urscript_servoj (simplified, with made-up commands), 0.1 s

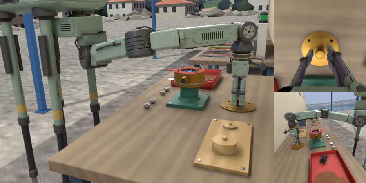R joints 34 102 -92 70 -78 92 35, 849 12 32, 0 0 -100, 0 -100 0, 42. Torso joints 581. Base. Camera 900 -967 350, -41 86 -29, 91 42 -5
servoj([0.5972, 1.7845, -1.6055, 1.2176, -1.3601, 1.6142, 0.6187])
rq_move(166)
set_torso([0.581])
set_base([0.000, 0.000, 0.0000])

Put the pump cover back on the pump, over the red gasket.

rq_move(225)
